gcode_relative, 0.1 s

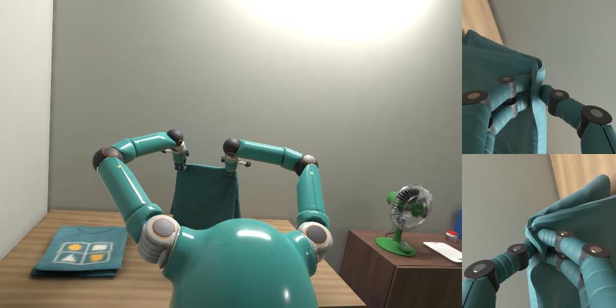R 611 -78 339, 74 -25 -62, -59 20 -79, 0, tips 0 -9 145, 12 7 146, -12 8 146. L 688 142 339, 74 -26 -62, 59 -21 78, 3, tips 0 7 145, 12 -14 146, -12 -13 146. Base. Camera -677 250 669, 96 -23 -18, -21 -97 14

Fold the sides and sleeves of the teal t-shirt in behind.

T1 G91 G1 X-7.8 Y3.0 Z-3.3 A0.1 B0.5 C0.2 S0.0
T2 G91 G1 X-8.1 Y3.0 Z-2.2 A0.2 B0.6 C-0.4 S0.0
